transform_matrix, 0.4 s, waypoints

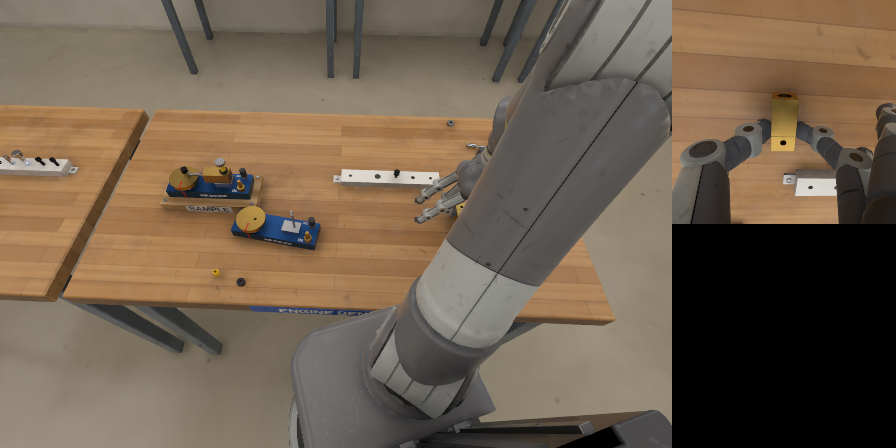R 363 -292 51, 2 5 -100, 30 95 5, 21, tips 0 -24 175, 30 108 170, 0 20 177, -30 101 173. Base. Camera 7 136 721, 51 -15 -85, -28 -96 0
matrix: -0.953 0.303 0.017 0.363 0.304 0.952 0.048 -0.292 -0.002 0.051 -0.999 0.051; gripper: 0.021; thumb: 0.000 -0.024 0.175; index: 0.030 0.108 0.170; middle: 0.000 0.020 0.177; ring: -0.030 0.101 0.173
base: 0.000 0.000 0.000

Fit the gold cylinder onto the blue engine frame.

matrix: -0.833 0.553 0.021 0.402 0.553 0.832 0.038 -0.228 0.004 0.043 -0.999 0.080; gripper: 0.007; thumb: 0.000 -0.004 0.166; index: 0.030 0.104 0.173; middle: 0.000 -0.012 0.162; ring: -0.030 0.095 0.176
